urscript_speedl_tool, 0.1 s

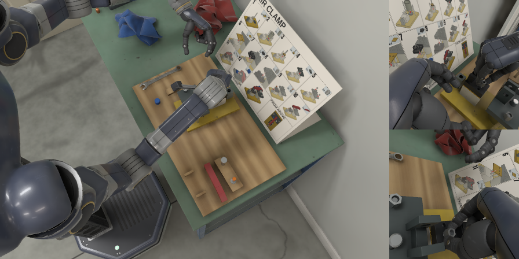R 45 943 510, 7 100 -1, 18 0 98, 0, tips 14 36 124, 16 58 126, 7 44 67, -10 40 59, -21 40 54. L -8 890 635, -10 64 -76, -99 0 14, 53, tips 15 -13 125, 24 -81 126, 7 -81 126, -10 -40 66, -21 -39 59. Base. Camera 1049, -2 93 37, 100 2 0

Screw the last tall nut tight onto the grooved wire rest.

speedl(in_tool([0.000, 0.000, 0.000, 0.00, 0.00, 0.00]), a=5) # right
rq_move(255) # right
set_thumb([0.000, 0.000, 0.000]) # right
set_index([0.000, 0.000, 0.000]) # right
set_middle([0.000, 0.000, 0.000]) # right
set_ring([0.000, 0.000, 0.000]) # right
set_little([0.000, 0.000, 0.000]) # right
speedl(in_tool([0.000, 0.000, 0.000, 0.00, 0.00, 0.00]), a=5) # left
rq_move(113) # left
set_thumb([0.000, 0.000, 0.000]) # left
set_index([0.000, 0.000, 0.000]) # left
set_middle([0.000, 0.000, 0.000]) # left
set_ring([0.000, 0.000, 0.000]) # left
set_little([0.000, 0.000, 0.000]) # left
set_base([0.000, 0.000, 0.00])
